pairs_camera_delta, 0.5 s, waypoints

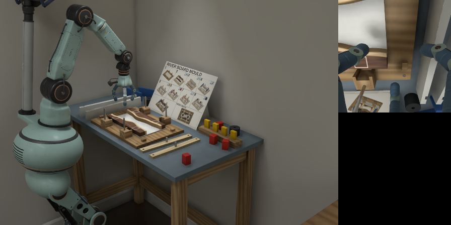R -250 -69 2404, -2 93 37, -16 -37 91, 87, tips 0 -52 147, 45 26 146, -44 26 146. Base. Camera 931, 0 -93 -37

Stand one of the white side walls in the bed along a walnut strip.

position x=-68 y=-6 z=+59 rotation rx=+0.5 ry=-27.5 rz=-12.5 grip=+1 thumb thumb_x=+0 thumb_y=+0 thumb_z=+0 index index_x=+1 index_y=+0 index_z=+0 middle middle_x=+0 middle_y=+0 middle_z=+0 | base forward=+0 left=+0 turn_left=+0.0
